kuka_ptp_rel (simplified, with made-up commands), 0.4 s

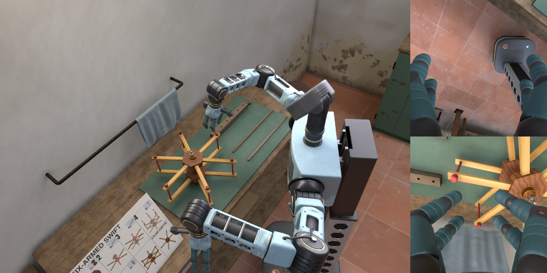R joints 94 54 -73 109 89 -104 -19, 476 -222 314, 19 -4 -98, 28 96 2, 39, tips 19 -28 131, 19 28 131, -19 27 131, -19 -28 131. L joints 2 121 14 98 -57 99 -76, 390 419 397, 0 0 -100, 0 -100 0, 112, tips 19 66 131, 19 -66 131, -19 -66 131, -19 66 131. Torso joints 701. Base. Camera 199 839 1404, 20 -65 -73, -98 -17 -11

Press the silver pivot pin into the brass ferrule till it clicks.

R: PTP_REL {A1 -1.44, A2 19.21, A3 3.74, A4 13.81, A5 4.67, A6 -1.16, A7 2.79}
R: GRIP(39.5)
L: PTP_REL {A1 -0.10, A2 0.03, A3 0.03, A4 -0.06, A5 0.01, A6 -0.03, A7 -0.03}
